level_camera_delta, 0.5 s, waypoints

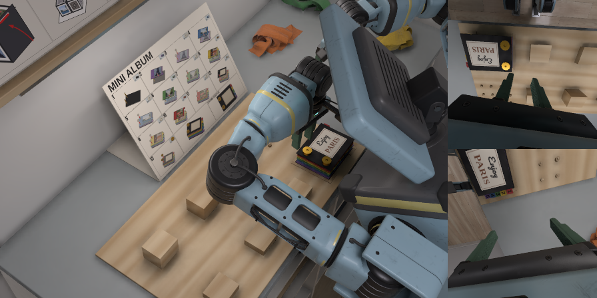R 309 1069 1159, 1 100 1, -82 0 57, 110. L 194 1071 941, -2 100 0, -71 -2 -70, 37. Base. Camera 1224, 0 76 65, 100 0 0

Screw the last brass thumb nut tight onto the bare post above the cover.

done
